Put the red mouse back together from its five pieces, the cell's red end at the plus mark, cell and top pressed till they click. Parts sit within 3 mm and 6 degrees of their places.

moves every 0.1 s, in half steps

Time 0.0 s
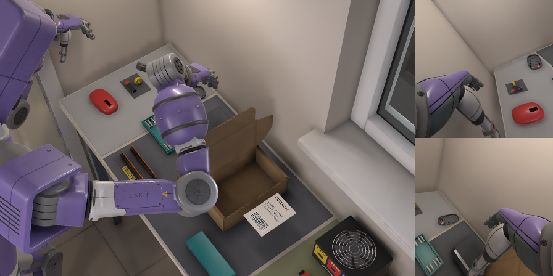C553 R476796508500600500560500580096t515488623i521606624m504606625r487607622e479779421 L389805565500600500440500420096t515512623i521394624m504394625r487393622e343817516

hold
R500492500
R500482500
R500462500
R500442500
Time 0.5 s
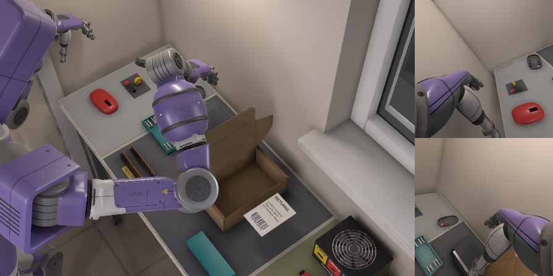C553 R476791508500600500560500580096t515488623i521606624m504606625r487607622e479778423 L389805565500600500440500420096t515512623i521394624m504394625r487393622e343817516

R500432500
R500432500
R500448500
R500470500
R500486500
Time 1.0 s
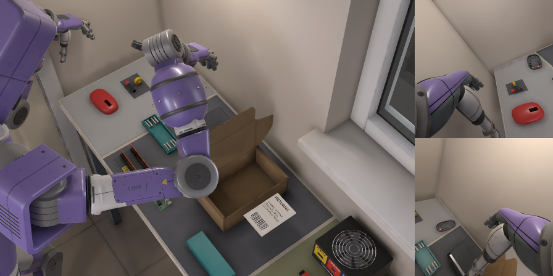C553 R476777508500600500560500580096t515488623i521606624m504606625r487607622e480770427 L389805565500600500440500420096t515512623i521394624m504394625r487393622e343817516

hold
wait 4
Li499500500m500508500r500503501
Li497500500m500530494r500525500
Li495500500m501552474r501555484
Li495500500m502550454r502558458
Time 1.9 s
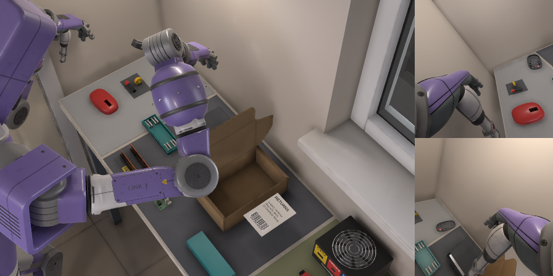C553 R476777508500600500560500580096t515488623i521606624m504606625r487607622e480770427 L389805565500600500440500420085t515512623i518395624m504428617r488424620e343817516

Lm502528458r502536447
Lr501510465
Lr501501485
Lr501500495
hold
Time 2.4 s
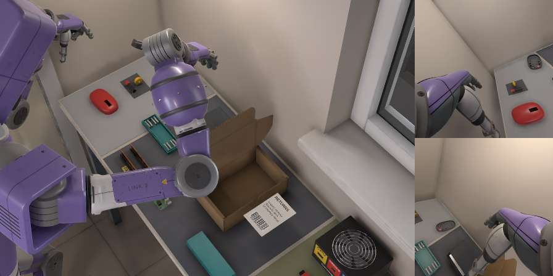C553 R476777508500600500560500580096t515488623i521606624m504606625r487607622e480770427 L389805565500600500440500420072t515512623i515395624m506456575r490460567e343817516

Lr500500499
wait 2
B501499497
B504497487
B507494473
B511490459
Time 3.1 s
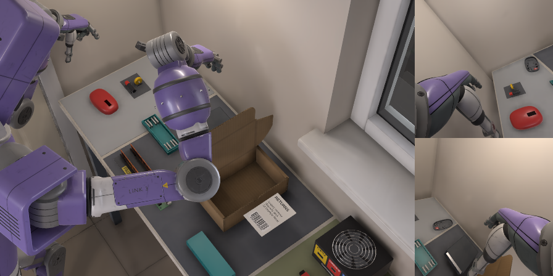C553 R481777504500600500563500578096t515488623i521606624m504606625r487607622e482770423 L395805564500600500437500422072t515512623i515395624m506456575r490460566e349817517

B515486446
B518483436
B519482428
B519481426
B520480423
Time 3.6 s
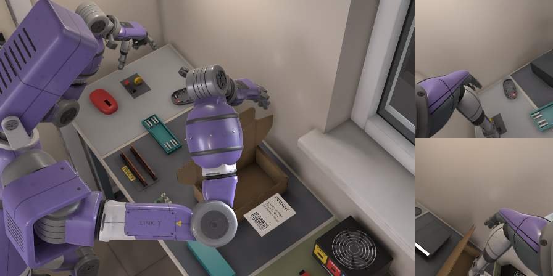C553 R506777478500600500577500563096t515488623i521606624m504606625r487607622e490770395 L435805554500600500423500437072t515512623i515395624m506456575r490460566e383817518

B520481426
B519482430
R499500502 B516484438
B513487448
B510491460
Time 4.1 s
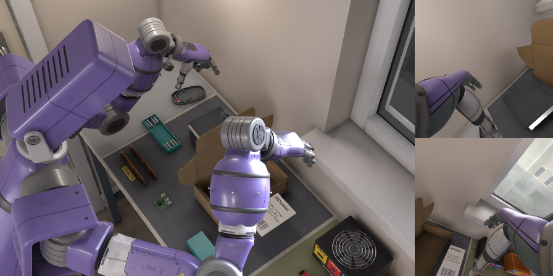C553 R528777439500600500591500542096t515488623i521606624m504606625r487607622e492770365 L479805531500600500409500458072t515512623i515395624m506456575r490460566e418817509

B507494474
B504497488
hold
hold
hold
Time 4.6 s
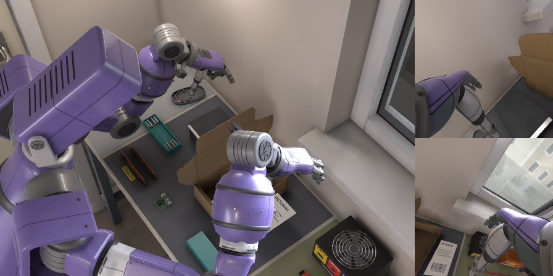C553 R532777429500600500593500536096t515488623i521606624m504606625r487607622e492770359 L488805524500600500407500464072t515512623i515395624m506456575r490460566e424817507

hold
hold
hold
hold
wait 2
R500488500e497478492 L500488500e497488505
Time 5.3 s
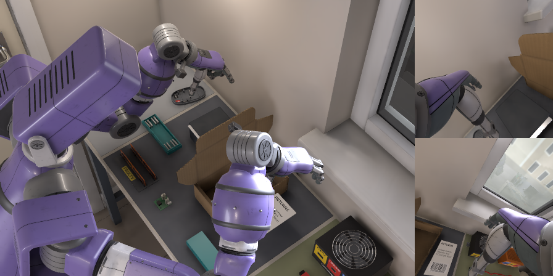C553 R532777429500600500593500536096t515488623i521606624m504606625r487607622e492770359 L488805524500600500407500464072t515512623i515395624m506456575r490460566e424817507

R498470499501500498500e494450486 L500470500501500498500e493470510
R498450499e490430484 L500452500e492452512
R498444499e490426488 L500444500e492444512
R500442500e488428492 L499444502e492440512
R500450500e488434494 L500450500e487444507
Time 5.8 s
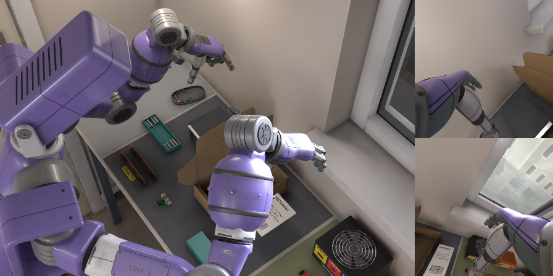C553 R532763429501600500593499536096t515488623i521606624m504606625r487607622e490753356 L488792524501600500407501464072t515512623i515395624m506456575r490460566e423805510

R500464500e486444493 L500464500e480450503
R502482501e484452492 L500480500e470458501
R502502501499500502500e490474493 L500500500499500502500e475478501
R502508501
L500506500
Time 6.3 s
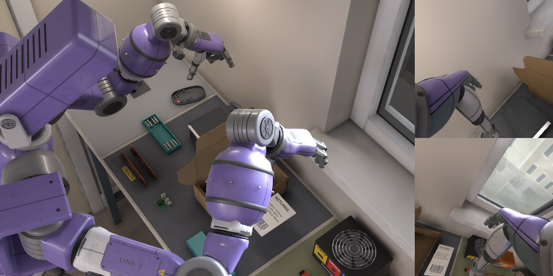C553 R532761429500600500593500536096t515488623i521606624m504606625r487607622e487744354 L488789524499600500407499464072t515512623i515395624m506456575r490460566e417796510

hold
hold
hold
hold
hold
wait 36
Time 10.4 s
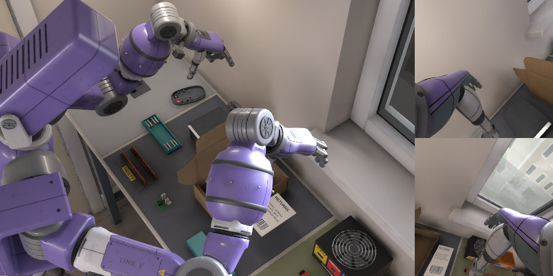C553 R532760429500600500593500536096t515488623i521606624m504606625r487607622e487743355 L488789524500600500407500464072t515512623i515395624m506456575r490460566e418796510

L494508490502506501500t500498501i500508502
L488518476504514502500t500493502i500513502
L474534453506526501500t500488501i500516501
L464548435508538502500t500487501i500512500
L453560416510548503500i500510500
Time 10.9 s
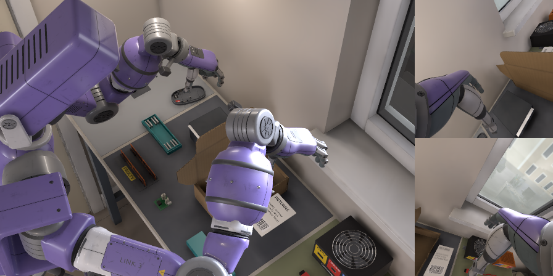C553 R532760429500600500593500536096t515488623i521606624m504606625r487607622e487743355 L482797513499600506401500486048t515498626i515413625m506456575r490460566e411802508

L446566403513554502500i500512500
L444566402513556500500t500496499i500512500
L443568400513558497500t500492499i500506500
L444566402511558496500t500491500i500505500
L442566401511558496500t500490500
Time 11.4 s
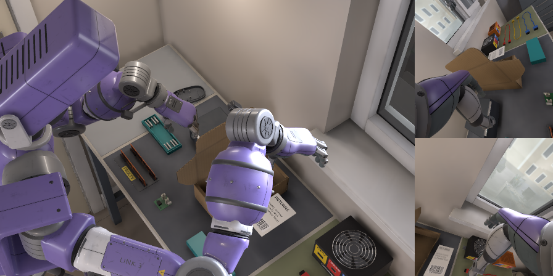C553 R532760429500600500593500536096t515488623i521606624m504606625r487607622e487743355 L468814487507598517407500537032t515488625i515426626m506456575r490460566e389811503

L443566404512556495500t500489500
L443566404510556494500t500497499i500506499m500500499
L444566407508554493500t501484497i502519495m500500497r500500498
L450562417508550493500t500497500i500499500m500501500r500501500e437498493
L460556437505538494500t500491499i500504499m500501500r500500499
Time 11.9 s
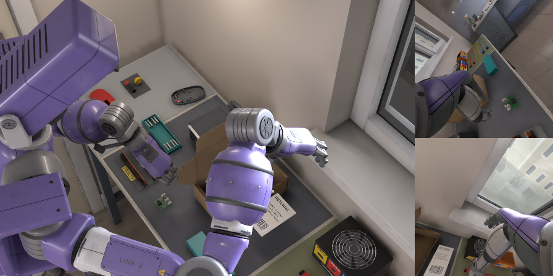C553 R532760429500600500593500536096t515488623i521606624m504606625r487607622e487743355 L455831464522596519435500576014t516475624i516435624m506457573r490460565e369812501

L473548457503526495500t499504501i499490502m500500501r500500501
L485538477501514498500
L496530491500506500500
L500520500
L502512501
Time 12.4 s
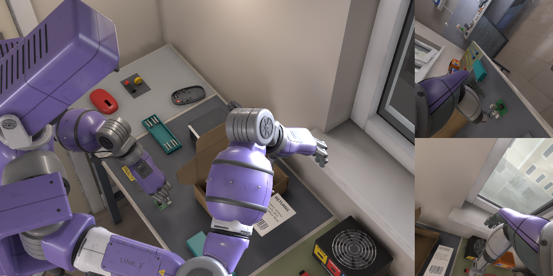C553 R532760429500600500593500536096t515488623i521606624m504606625r487607622e487743355 L452839459525595518442500581020t515478624i515429625m506457574r490460566e363811500

hold
hold
hold
L501508503
L504516504
L507526508
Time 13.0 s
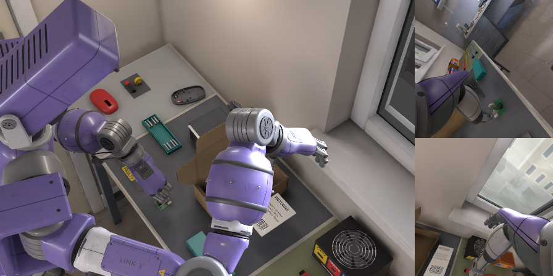C553 R532760429500600500593500536096t515488623i521606624m504606625r487607622e487743355 L452841460525595518442500581020t515478624i515429625m506457574r490460566e363811500

L509530509
L508530506
L505524503
L504516502
L502510501
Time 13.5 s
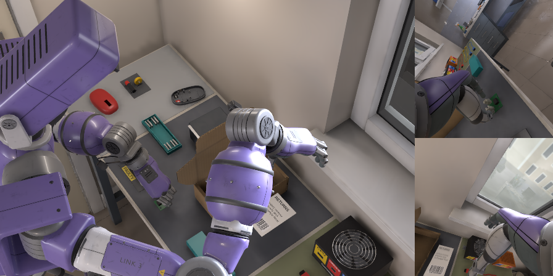C553 R532760429500600500593500536096t515488623i521606624m504606625r487607622e487743355 L454848461525595518442500581020t515478624i515429625m506457574r490460566e363811501

hold
hold
hold
L502504501t501495500i500504500
L502506501
Lt500495500i500504500
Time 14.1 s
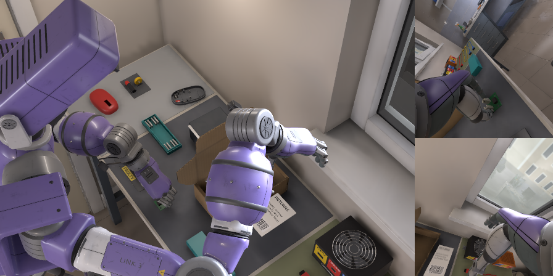C553 R532760429500600500593500536096t515488623i521606624m504606625r487607622e487743355 L454849461525595518442500581017t515476624i515431625m506457574r490460566e363811501

Lt500496500i500504500
Lt500496500i500504500
Lt500496500i500505500
Lt500499499i500502499
Lt500493498i501508498m500500499r500500499
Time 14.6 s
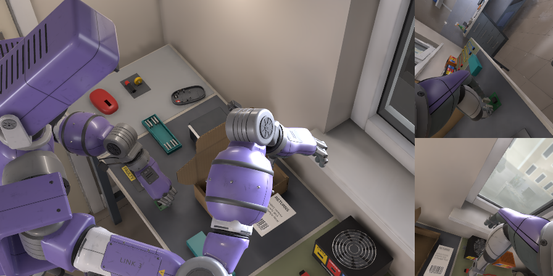C553 R532760429500600500593500536096t515488623i521606624m504606625r487607622e487743355 L454849461525595518442500581010t515471625i515435626m507457574r490460566e363811501

L499490502t501487496i502513496m500500497r500500497
L499476502t501485496i502514496
L504454511t501484496i502514496m500500497r500500497
L505434525500502500500t501485496m500500497r500500497e518494522
L510422550500504500500i502515495m500500497
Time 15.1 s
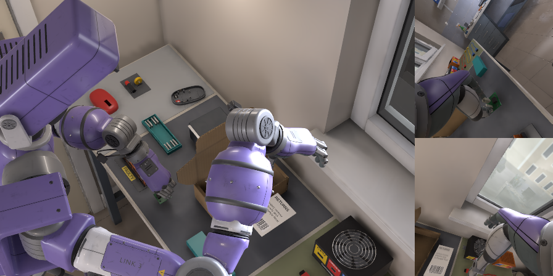C553 R532760429500600500593500536096t515488623i521606624m504606625r487607622e487743355 L455840464525595518442500582008t515469624i515436625m507456570r490460562e365810503

L515422573500506500500m500500497r500500497
L520426593500508500500
L523430606500510500500m500500497r500499497
L525446614500510500500e517450569
L524468613499508502500m500500497r500499498e510456552
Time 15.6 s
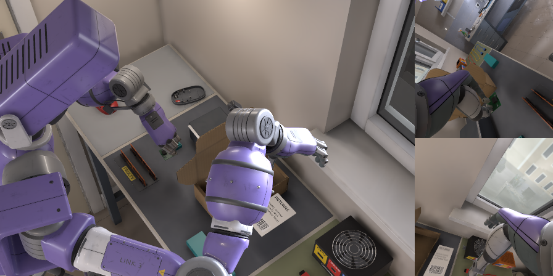C553 R532760429500600500593500536096t515488623i521606624m504606625r487607622e487743355 L459822485527595516448500585008t515469624i515436625m507456566r490459558e371799522

L524484613499508502500e508460542
L524494611500510500500e510466534
L524500613501510498500m500499499r500498499
L524502613502510501500
L524502613502510501500
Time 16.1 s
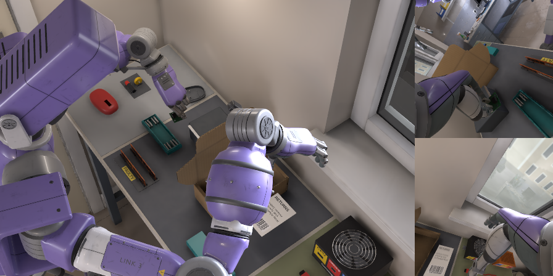C553 R532760429500600500593500536096t515488623i521606624m504606625r487607622e487743355 L466819518528595513456500590009t515469624i515436625m507455563r490457556e374790532

L524506613500510500500
L523522610500508500500
L523540610503508499500
L524558604503508499500
L521566596502508501500
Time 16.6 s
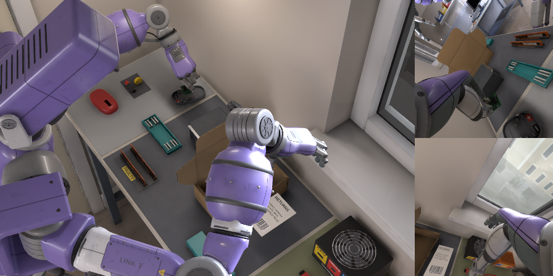C553 R532760429500600500593500536096t515488623i521606624m504606625r487607622e487743355 L472827547530595510464501593009t515469624i515436625m507455563r490457556e388786535

L516568575502506501500
L510558550502504501500
L505548525
L502536510
L499526502
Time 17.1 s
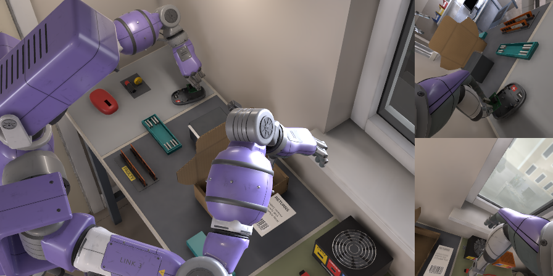C553 R532760429500600500593500536096t515488623i521606624m504606625r487607622e487743355 L475840559530595509468501595009t515469624i515436625m507455563r490457556e402783533

L500516500
L500508500502500501500
hold
hold
L500504500498500499500
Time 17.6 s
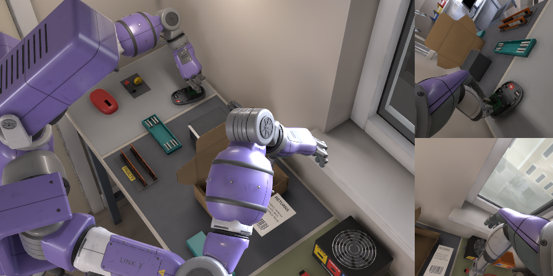C553 R532760429500600500593500536096t515488623i521606624m504606625r487607622e487743355 L475843559529595510468500595009t515469624i515436625m507455563r490457556e402783533

L499510502496500500500
L499514502495500502500
L497516501495500502500
L497516501496500500500
L498514499
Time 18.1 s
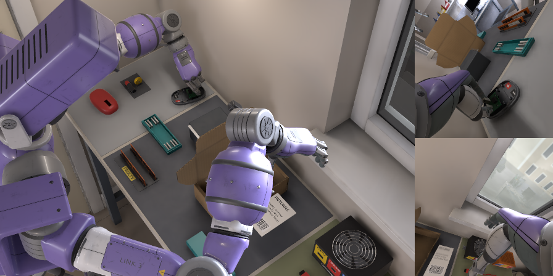C553 R532760429500600500593500536096t515488623i521606624m504606625r487607622e487743355 L474846559529596505468504595009t515469624i515436625m507455563r490457556e406782532

L500508500
L500504500
L500502500
hold
hold
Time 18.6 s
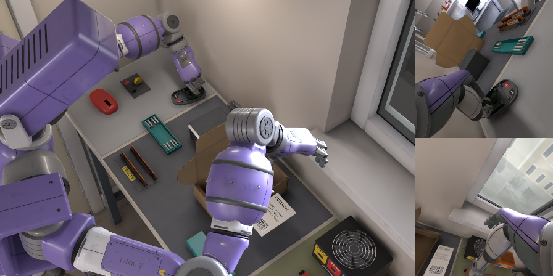C553 R532760429500600500593500536096t515488623i521606624m504606625r487607622e487743355 L474847559529596505468505595009t515469624i515436625m507455563r490457556e407782532

hold
L500502500t501493498i501508498
Lt501500500i500501500
L500502500t500501500i500499500
L500500500t500501500i500498500
L500490500t500502500i500498500
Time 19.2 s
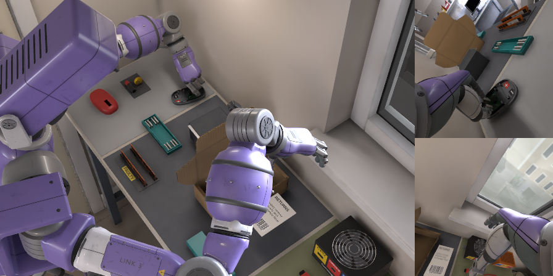C553 R532760429500600500593500536096t515488623i521606624m504606625r487607622e487743355 L474848559529596505468505595012t515472624i515433625m507455563r490457556e407782531

L500476500t500503500i500498500
L499458497500496500500t500504500i500497500
L499446493499492502500m500501505r500502504
L497454480498478504500t500502500m500502507r500503506
L497468467497462505500i500499500m500502507r500502507
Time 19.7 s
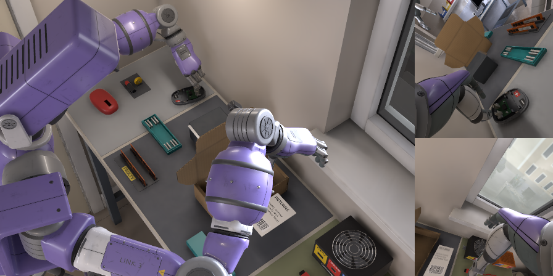C553 R532760429500600500593500536096t515488623i521606624m504606625r487607622e487743355 L474838557527596507461504592017t515475624i515430625m507457567r490459559e398784533

L494486450496444507500t500501500m499500506r500501506
L492494445494432508500m499500502
L490498445492426507500m500500502r500500502
L487498451490422506500m500499502r500500501
L484498456488420505500m500499502r500500501
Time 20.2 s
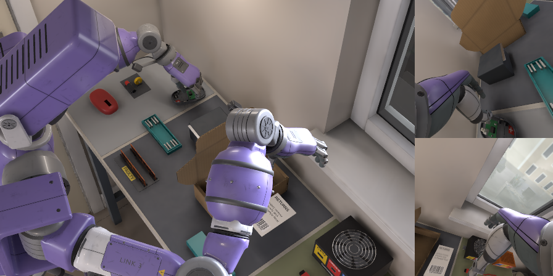C553 R532760429500600500593500536096t515488623i521606624m504606625r487607622e487743355 L470836544511598515411503546018t515476624i515429626m506457573r490460565e377792530

L482498464488420505500e455532466
L480498474487420503500e467542454
L475500483488420501500e478544446
L471500492488420501500e485544441
L469500500487420498500
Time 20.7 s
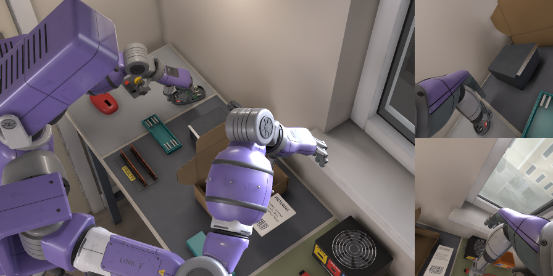C553 R532760429500600500593500536096t515488623i521606624m504606625r487607622e487743355 L463835538501600508403503476018t515476624i515429626m506457574r490460566e368802518

L463502506488418496500
L462500512490422497500
L459502519491422495500
L455502527490420493500
L450502533490420493500
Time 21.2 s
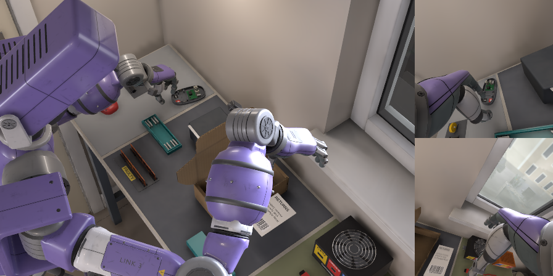C553 R532760429500600500593500536096t515488623i521606624m504606625r487607622e487743355 L452835543505600500444502417018t515476624i515429626m506457574r490460566e368812501

L447502538493420492500
L446502544495420493500
L444502552496420491500
L443502559498422490500
L440504566500422491500e532504494
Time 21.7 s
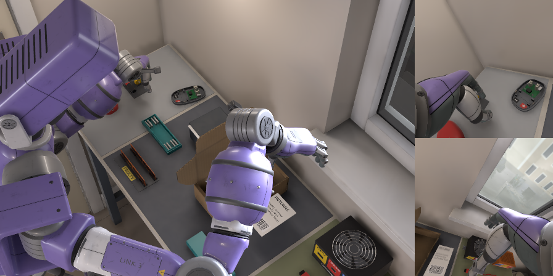C553 R532760429500600500593500536096t515488623i521606624m504606625r487607622e487743355 L438835556514599503512501401018t515476624i515429626m506457574r490460566e375816490

L441502567502426492500e527498514
R500500500 L444502566502432492500e520494526
L457506554504446493500e517494524
L468510540503462495500
L485512521501480498500
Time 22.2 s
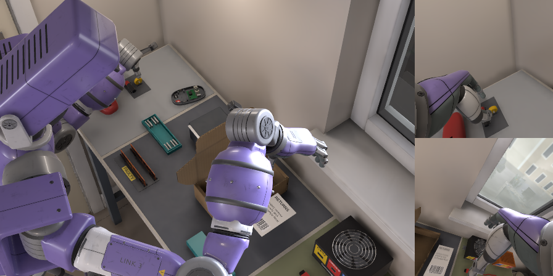C553 R532760429500600500593500536096t515488623i521606624m504606625r487607622e487744355 L426837570517598512558500418018t515476624i515429626m506457574r490460566e380815494

L495512509
L500510500
L500506500
hold
L500502500
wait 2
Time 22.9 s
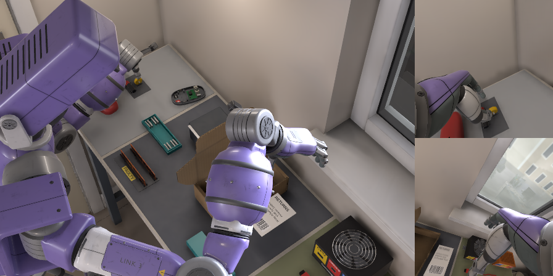C553 R532760429500600500593500536096t515488623i521606624m504606625r487607622e487744355 L425839571517598512559500419018t515476624i515429626m506457574r490460566e380815494

L503506499t500498500i500503500
L504512500t500496500i500506500
L504520502t500496500
L504524502500502500500t500496500i500504500
L504524502t500496500i500505499
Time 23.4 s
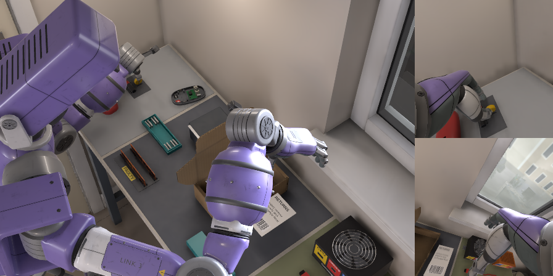C553 R532760429500600500593500536096t515488623i521606624m504606625r487607622e487744355 L426842571517598512559500419012t515473624i515434626m506457574r490460566e380816493

L504520502t500499500i500501500
L504514502
L502508501
hold
hold
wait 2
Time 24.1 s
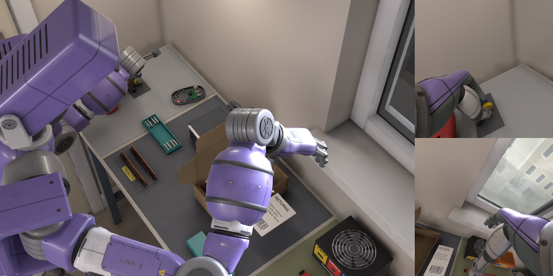C553 R532760429500600500593500536096t515488623i521606624m504606625r487607622e487744355 L427846571517598512558500419009t515471624i515436626m506456574r490460566e381816493

L500504500t500496500i500506500
L500506500
Lt500496500i501506500
L500502500t500496500i501506500
Lt500496500i501506500
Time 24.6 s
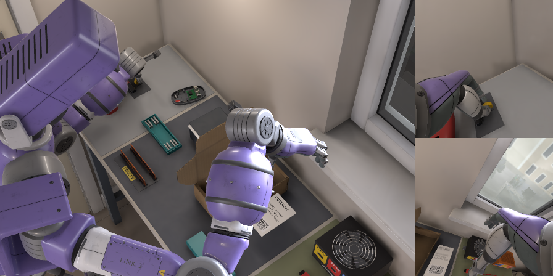C553 R532760429500600500593500536096t515488623i521606624m504606625r487607622e487744355 L427847571517598512558500419001t515466624i516443626m506456574r490460566e381816493

Lt500496500i501506499
Lt500497499
L500498500t501492497i502510496m500500498r500500498
L500490500t501486495i502514494m500500497r500500497
L502476501m500500497r500500497
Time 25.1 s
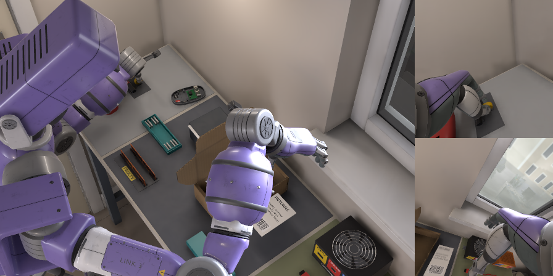C553 R532760429500600500593500536096t515488623i521606624m504606625r487607622e487744355 L427846571517598512558500419000t515465624i517446626m506456572r490460564e381816493

L510460498500502500500t502485495i502514494m500500497r500500497
L523448494500504500500m500500497r500500497
L547458488500508500500m500500497r500500497
L569474483500512500500e536492514
L590490476500516500500m500500497r500499497
